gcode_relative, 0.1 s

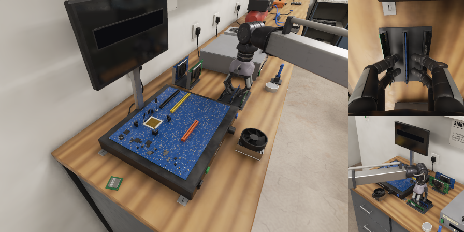R 869 -540 36, 0 0 -100, 100 0 0, 23, tips 18 -20 147, 18 20 146, -18 20 146, -18 -20 146. Camera 745 184 476, 40 -65 -65, -85 -52 -1

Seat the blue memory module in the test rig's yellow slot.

G91 G1 X0.0 Y0.0 Z0.0 A0.0 B0.0 C0.0 S14.3
